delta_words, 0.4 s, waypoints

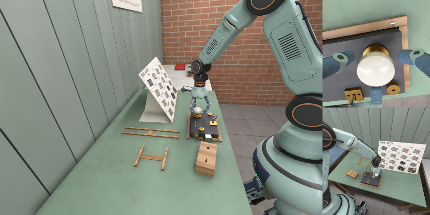R 189 439 733, -1 100 -1, 78 1 62, 64, tips 0 -40 146, 35 20 146, -35 20 146. Base. Camera 524, -3 49 87, 100 6 0

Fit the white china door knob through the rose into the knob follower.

R up 45 tipleft 1 open 1i500500500m499501500 B500500500
